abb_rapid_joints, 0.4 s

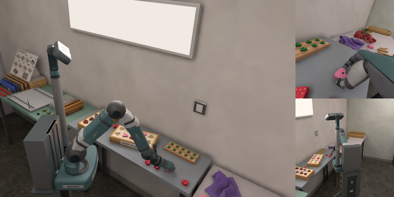R joints -7 34 122 -22 43, 611 107 18, 22 45 -87, 90 -43 1, 21, tips 16 21 124, 15 71 126, 6 43 71. Torso joints 594. Camera 366 -966 1081, 6 89 -46, 100 -4 6
MoveAbsJ [-7.5,34.1,121.6,-22.1,43.4], vmax, fine, tool0;
g_MoveTo 21.1;
Set_thumb [15.8,20.8,124.4];
Set_index [15.4,70.6,125.7];
Set_middle [6.1,43.3,71.2];
Set_torso [594.3];

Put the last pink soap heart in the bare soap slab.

MoveAbsJ [-8.9,33.7,113.8,-5.8,14.5], vmax, fine, tool0;
g_MoveTo 6.6;
Set_thumb [16.0,27.9,123.5];
Set_index [16.0,63.5,124.8];
Set_middle [6.1,43.3,67.3];
